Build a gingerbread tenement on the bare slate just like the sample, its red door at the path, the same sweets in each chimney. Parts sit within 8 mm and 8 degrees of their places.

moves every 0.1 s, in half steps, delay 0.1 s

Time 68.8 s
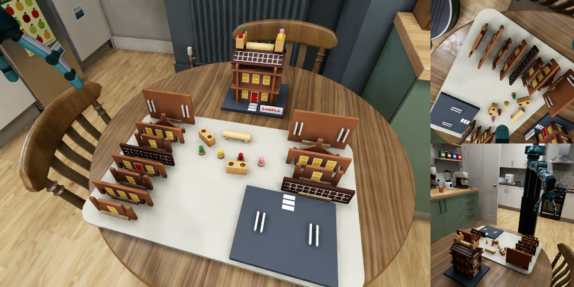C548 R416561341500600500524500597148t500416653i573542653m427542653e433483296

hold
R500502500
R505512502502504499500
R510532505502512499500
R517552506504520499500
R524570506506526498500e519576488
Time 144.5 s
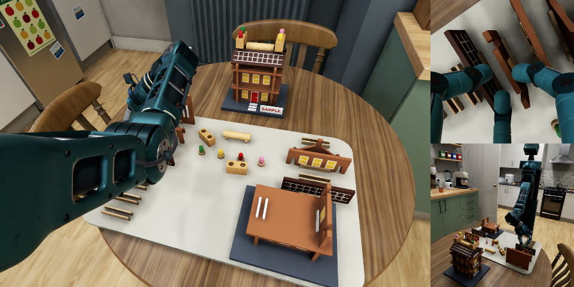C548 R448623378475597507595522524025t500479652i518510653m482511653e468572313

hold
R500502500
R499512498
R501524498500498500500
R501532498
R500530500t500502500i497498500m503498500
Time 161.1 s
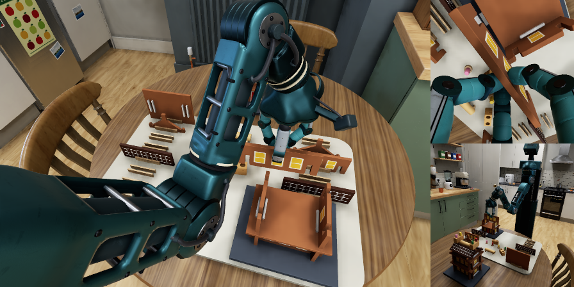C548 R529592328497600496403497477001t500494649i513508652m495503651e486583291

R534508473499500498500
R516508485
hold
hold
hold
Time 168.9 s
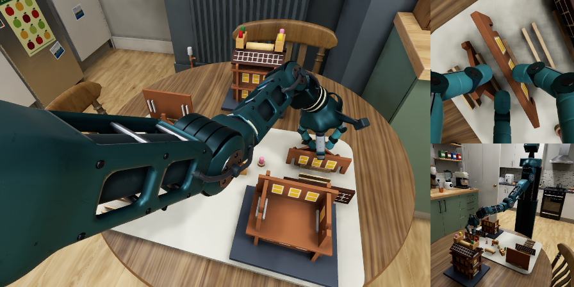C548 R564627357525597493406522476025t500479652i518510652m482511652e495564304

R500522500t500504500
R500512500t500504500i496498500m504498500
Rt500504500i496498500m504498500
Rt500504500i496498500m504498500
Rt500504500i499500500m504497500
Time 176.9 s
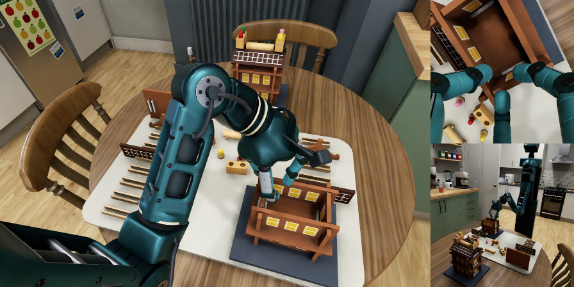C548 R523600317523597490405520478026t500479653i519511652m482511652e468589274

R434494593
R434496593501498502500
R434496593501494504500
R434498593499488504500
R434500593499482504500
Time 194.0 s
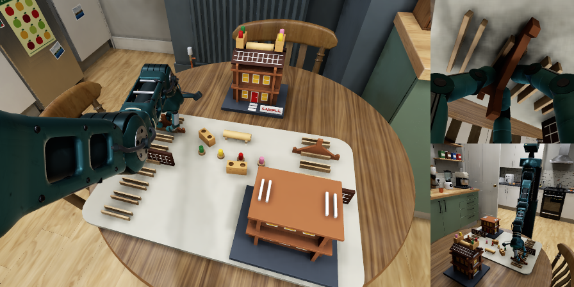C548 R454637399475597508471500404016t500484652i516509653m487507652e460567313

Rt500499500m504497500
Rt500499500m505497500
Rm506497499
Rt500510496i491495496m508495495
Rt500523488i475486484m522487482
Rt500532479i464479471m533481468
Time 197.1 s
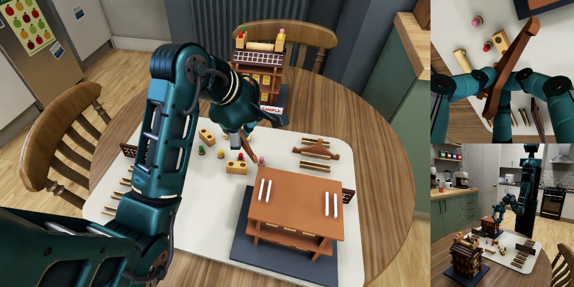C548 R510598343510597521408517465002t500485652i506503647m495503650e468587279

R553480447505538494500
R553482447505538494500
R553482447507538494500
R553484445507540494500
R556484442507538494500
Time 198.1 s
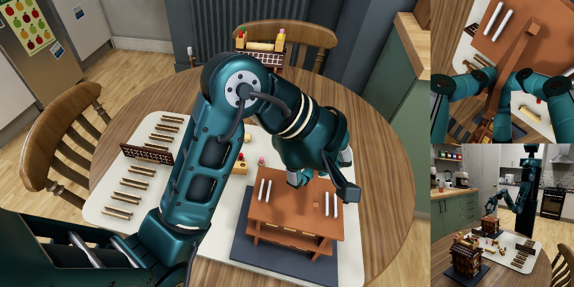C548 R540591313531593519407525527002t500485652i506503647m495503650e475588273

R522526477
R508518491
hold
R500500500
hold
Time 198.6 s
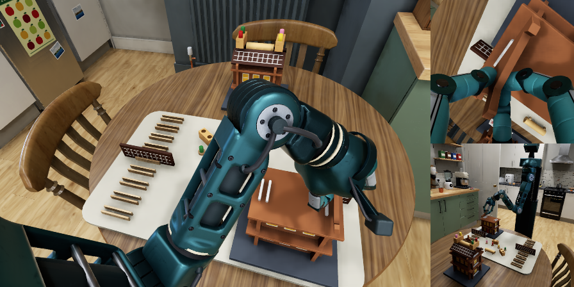C548 R546595308531593519407525528002t500485652i506503647m495503650e475589268

R500500500499500498500
R498504501499500496500
R496508501498500492500
R496512501
R498512501
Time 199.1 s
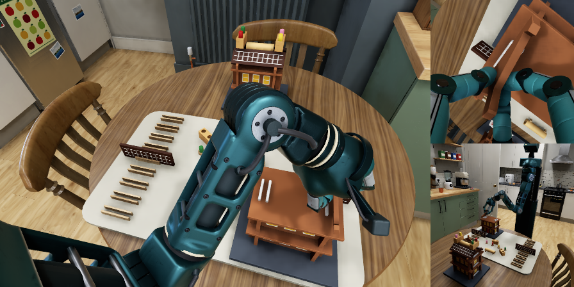C548 R546596308534592518408528527002t500485652i506503647m495503650e473589267

R498512501
R496512501501502502500
R502510499505502515500
R510504497509500529500
R515502495511500536500
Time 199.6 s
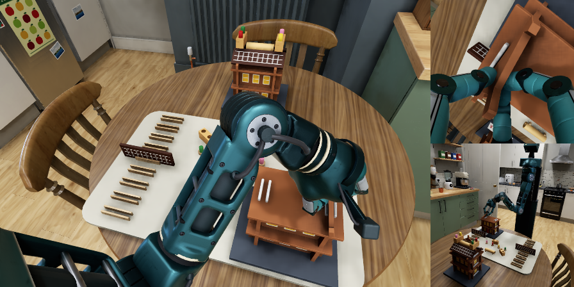C548 R546599308528594519407522529002t500485652i506503647m495503650e475589268

R515504495510500535500
R510502497507500523500
R503500497
hold
hold
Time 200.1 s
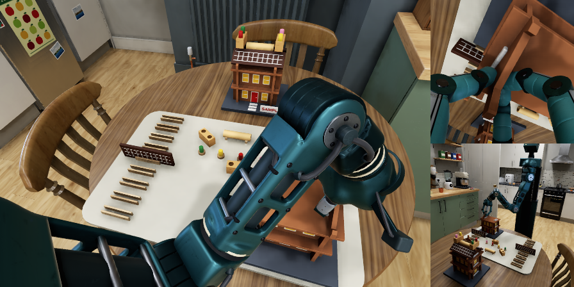C548 R548600307509596525404501529002t500485652i506503647m495503650e483586270

hold
Rt500528482i477487480m528484474
Rt500511495i491495494m512493492
Rt500499500i501500500m499500500
Rt500499500
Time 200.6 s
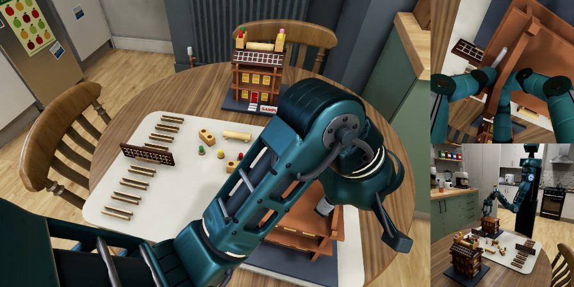C548 R548600307509596525404502529002t500484653i506503647m495503650e483586270

Rt500499500i502501500m499501500
Rt500499499i502501500m498501499
Rt500497499i502501500m497502499
Ri501500500
hold
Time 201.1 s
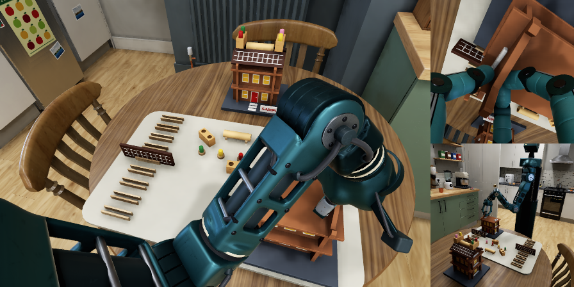C548 R548600307509596525404502529010t500480652i509505648m491505650e483586270

Rt500501500i504502502m494503502
R500498500t500499500i508504503m492505502
R500490500t500497500i509505504m491505502
R500478500t500497500i508504503
R500470500
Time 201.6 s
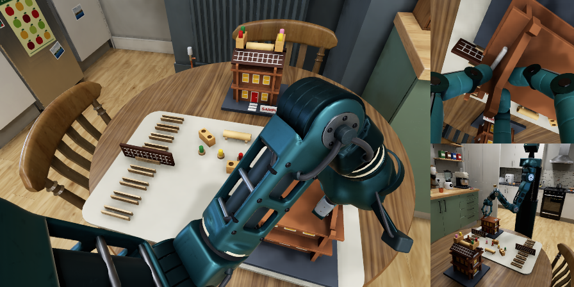C548 R547599307509596525404502529022t500478652i515509650m484509652e483586270

R500466500
R500464500
R501462502
R504468513
R509474529
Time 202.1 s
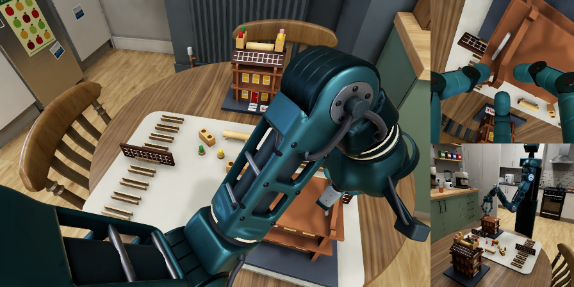C548 R548589307510596525404502530029t500477652i519511652m480511652e489583274

R516484554496496499500
R522492573491494497500
R527502590484488494500
R530508600479484492500
R530512600476478488500
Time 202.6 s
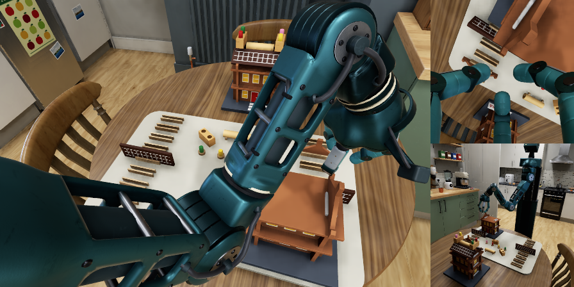C548 R553587324510598517403506523029t500477652i519511652m480511652e494575288

R528514594476476488500
R526516588478474488500
R524518582480472487500
R523522579481470487500
R523524577482468489500
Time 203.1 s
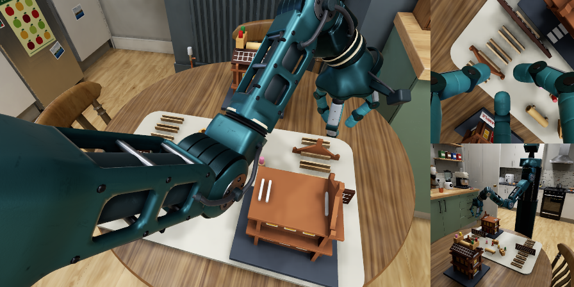C548 R560591347518598499402518498029t500477652i519511652m480511652e495566302

R525526576485470492500
R524530574488474493500
R521530563494484495500
R514528548
R510524528
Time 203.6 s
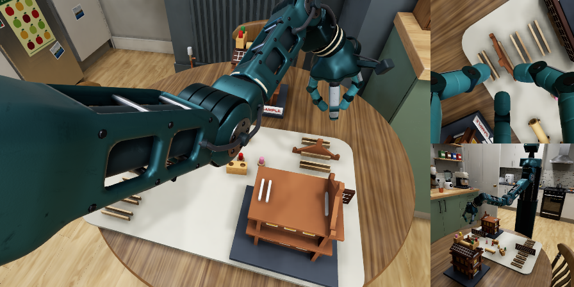C548 R566598365524597492406522476029t500477652i519511652m480511652e498553312

R506522515
R504514507
hold
hold
hold
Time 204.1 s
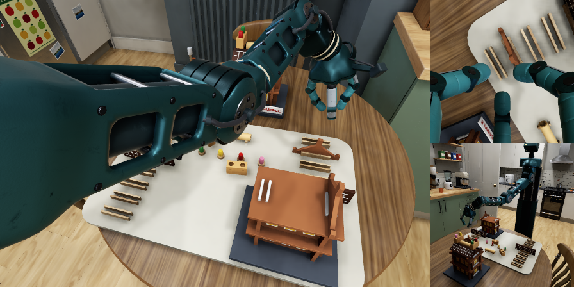C548 R567602368525597493406522476029t500477652i519511652m480511652e499551314

hold
R500508500e498510501
R500522500e498524501
R500540500e498538501
R500552500e500544500
R500556500e500544500
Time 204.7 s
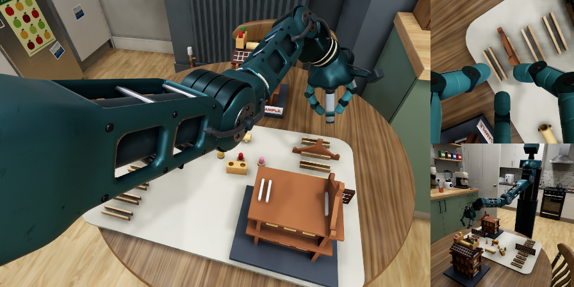C548 R567606368525597493406523476029t500477652i519511652m480511652e499555314

R500546500e500542500
R500542500e500542500
R500540500e500544500
R500538500e500544500
R500524500e498540501
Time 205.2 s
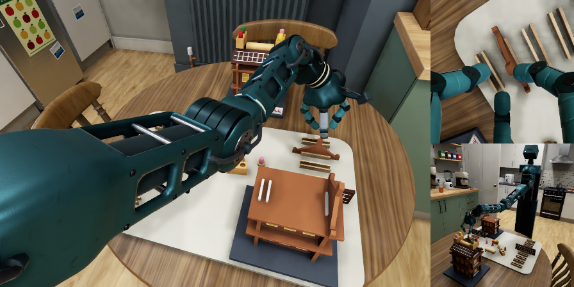C548 R567620368525597493406523476029t500477652i519511652m480511652e499569314

hold
hold
hold
hold
hold
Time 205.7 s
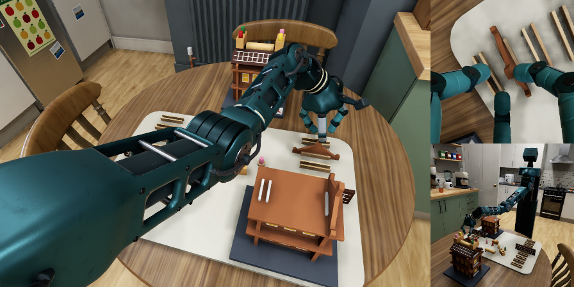C548 R567622368525597493406523476029t500477652i519511652m480511652e499571314

R500514500
R498524501
R499528498
R500528500
R500538500
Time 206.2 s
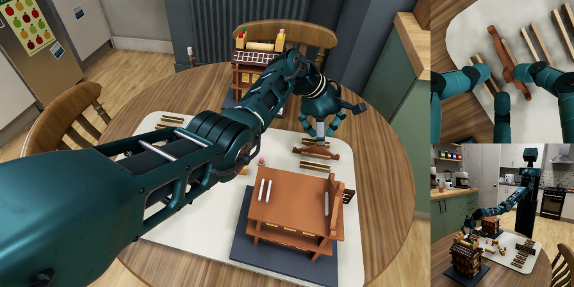C548 R567627368525597493406522476029t500477652i519511652m480511652e499571314

R498544501t500502500i499499500m502499500
R500544500t500505500i497498500m503498500
R500536500
R500520500t500505500i497498500m504498500
R500508500t500505500i496498500m504498500
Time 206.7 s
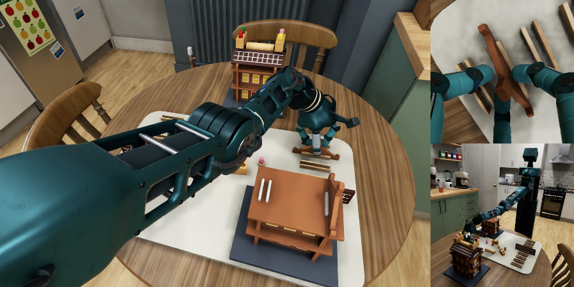C548 R567636368525597493406522476023t500481652i517510652m483510652e500568315

hold
Rt500505500i496498500m503498500
Rt500505500i496498500m503498500
Rt500505500i501500500m503498500
R500500500t500499500m504498501
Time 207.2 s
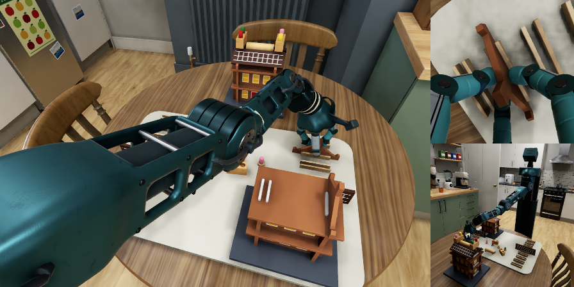C548 R567637368525597493406523476012t500487653i514508653m487507652e500567315

Rm504498500
Rm504497500
Rt500501500m501499500
Rt500514494i484491491m516491490
Rt500525484i469482477m529483475
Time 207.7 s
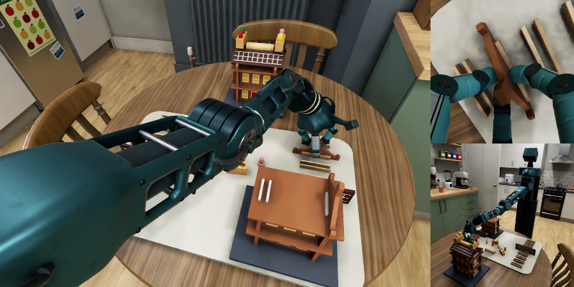C548 R567637368525597493406522476010t500487653i515509653m491505653e500567316

Rt500530477i462478465m536479462
Rt500527479m535480464
hold
hold
R500492500
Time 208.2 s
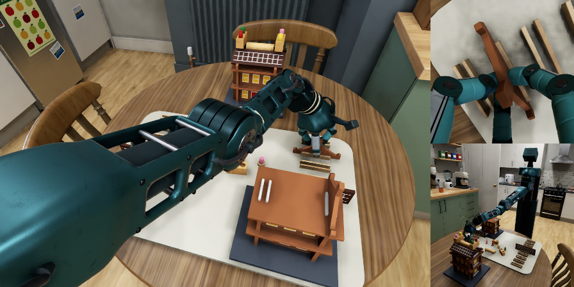C548 R567637368525597493406522476001t500494649i513508651m495503651e500567315

R500484500
R500474500
R500462500
R500448500
R499444498
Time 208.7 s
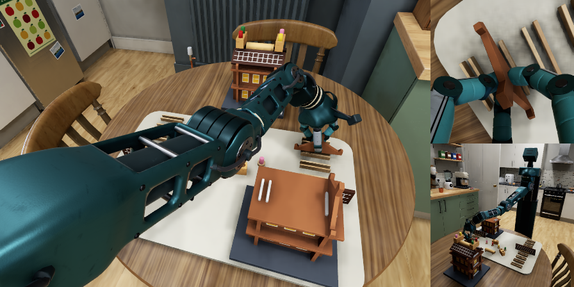C548 R567632368525597493406523476001t500494649i513508651m495503650e499570314

R500456500498500501500
R498474501i463479467
hold
R500496500
hold
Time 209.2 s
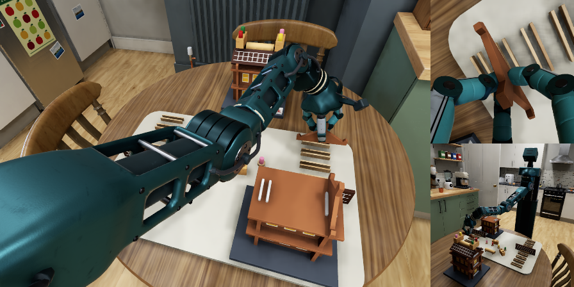C548 R567623368525597492406522476001t500494649i513508651m495503650e499571314

hold
hold
R500494500e499498498
R500484500e499488498
R500472500e499474498
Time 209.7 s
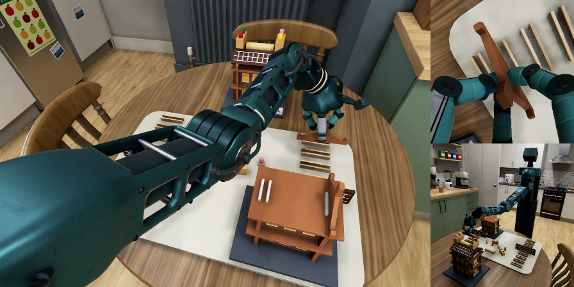C548 R567622368525597492406522476001t500494649i513508651m495503650e499571314

R500462500e499464498
R500452500e499462498
R500456500e499464498
R500464500e499466498
R500468500e499466498
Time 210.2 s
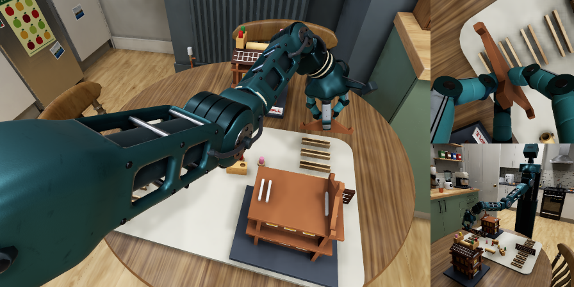C548 R567611368525597492406522476001t500494649i513508651m495503650e499563314

R500466500e498466499
R500464500e498466499
R498464501e498466499
R498466501e498464499
R500462500e499462498
